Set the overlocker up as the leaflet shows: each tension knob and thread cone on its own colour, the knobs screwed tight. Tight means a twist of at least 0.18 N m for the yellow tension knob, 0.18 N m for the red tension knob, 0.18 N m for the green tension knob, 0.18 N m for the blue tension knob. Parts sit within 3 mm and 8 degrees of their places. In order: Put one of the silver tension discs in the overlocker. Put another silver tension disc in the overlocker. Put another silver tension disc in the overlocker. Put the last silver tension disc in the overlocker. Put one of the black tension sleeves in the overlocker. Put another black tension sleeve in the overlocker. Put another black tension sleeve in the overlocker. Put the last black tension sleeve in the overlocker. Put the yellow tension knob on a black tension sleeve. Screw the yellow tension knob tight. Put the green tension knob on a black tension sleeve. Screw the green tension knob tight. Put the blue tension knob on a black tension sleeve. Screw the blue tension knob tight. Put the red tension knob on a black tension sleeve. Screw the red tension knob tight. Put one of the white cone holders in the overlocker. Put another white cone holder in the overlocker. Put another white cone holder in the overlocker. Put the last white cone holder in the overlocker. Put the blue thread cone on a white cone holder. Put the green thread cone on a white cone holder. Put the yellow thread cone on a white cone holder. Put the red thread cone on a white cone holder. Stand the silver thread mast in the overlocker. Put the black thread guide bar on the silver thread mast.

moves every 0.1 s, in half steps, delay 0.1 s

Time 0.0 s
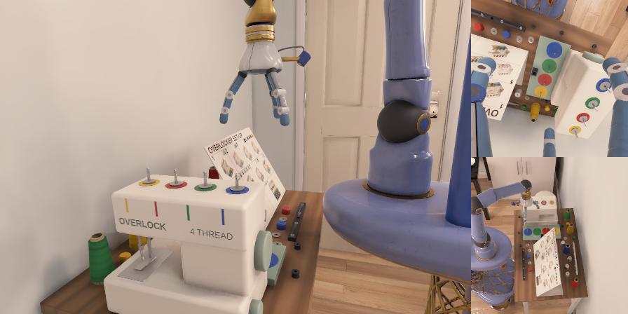C513 R519516406500600500445500416142t500418647i571541647m429541647e598441423

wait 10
R500496500
R500484500e500484500
R500468500e500466500
R500456500e500458500
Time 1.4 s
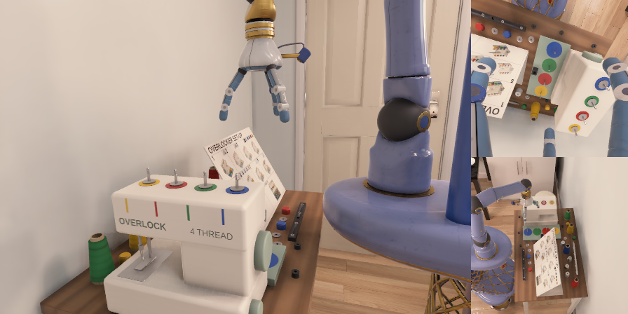C513 R519513406500600500445500416142t500418647i571541647m429541647e598437423

R500448500e501458502
R500450500e503458501
R501458502e500458500
R500458500e500458500
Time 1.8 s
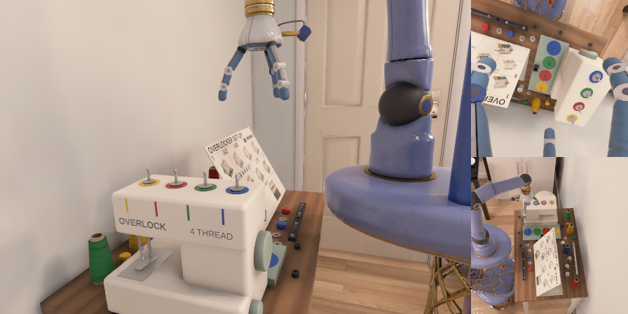C513 R519502406500600500445500416142t500418647i571541647m429541647e598428423

R500458500e500458500
R500460500e500458500
R500460500e500458500
R500462500e500458500
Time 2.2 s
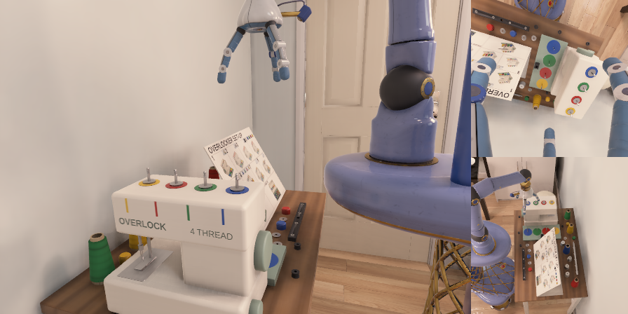C513 R519493406500600500445500416142t500418647i571541647m429541647e598419423

R500470500e499458498
R500484500e500474500
hold
hold
